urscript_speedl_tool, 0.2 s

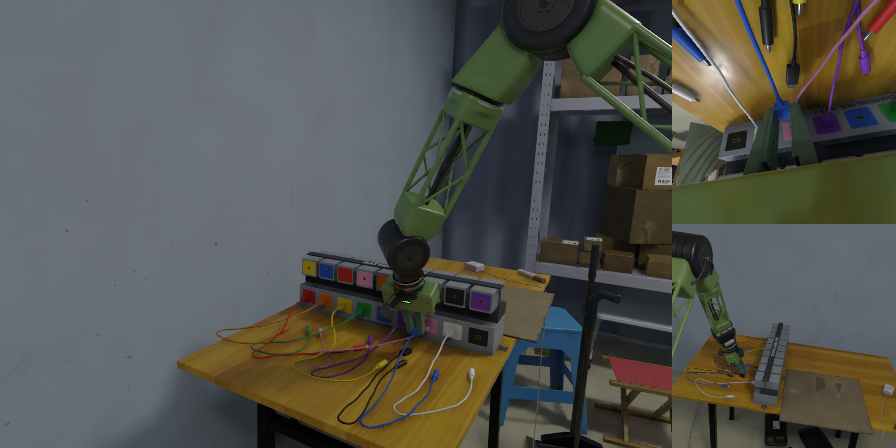R 188 417 942, 22 91 35, -86 0 52, 16. Base. Camera 472, 0 18 98, 100 -1 0

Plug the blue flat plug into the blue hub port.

speedl(in_tool([-0.079, 0.195, 0.013, 0.02, -0.02, 0.04]), a=5)
rq_move(234)
set_base([0.000, 0.000, 0.00])
